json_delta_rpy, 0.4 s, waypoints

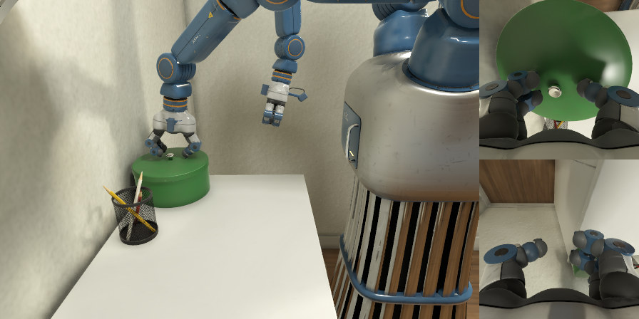R 379 -150 135, 26 17 -95, -2 98 17, 30, tips 0 -27 108, 15 26 110, -16 26 110. L 636 36 111, 16 -1 -99, -99 0 -16, 45, tips 0 34 108, 15 -33 110, -15 -34 110. Camera 386 840 424, 9 -92 -39, -100 -8 -4

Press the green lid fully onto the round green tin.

{"right": {"position": {"x": -0.1, "y": 0.0, "z": 0.0}, "thumb": {"thumb_x": 0.0, "thumb_y": 0.7, "thumb_z": 0.1}, "index": {"index_x": 0.1, "index_y": 0.1, "index_z": 0.4}, "middle": {"middle_x": 0.0, "middle_y": -0.8, "middle_z": 0.2}}, "left": {"position": {"x": -1.3, "y": -0.4, "z": 13.4}, "thumb": {"thumb_x": 0.0, "thumb_y": -0.2, "thumb_z": -0.4}, "index": {"index_x": -0.1, "index_y": 0.2, "index_z": 0.2}, "middle": {"middle_x": 0.0, "middle_y": 1.2, "middle_z": -0.2}}}
